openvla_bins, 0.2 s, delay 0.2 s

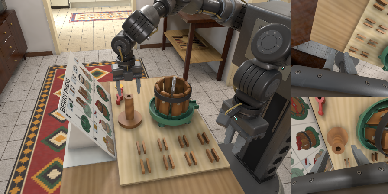R -66 -23 867, 4 79 61, 98 -15 13, 66. L 240 130 591, -1 80 60, -36 -56 75, 24. Base. Camera 672, 1 -80 -60

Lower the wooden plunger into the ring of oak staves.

128 128 128 128 128 128 152 128 128 128 128 128 128 55 128 128 128
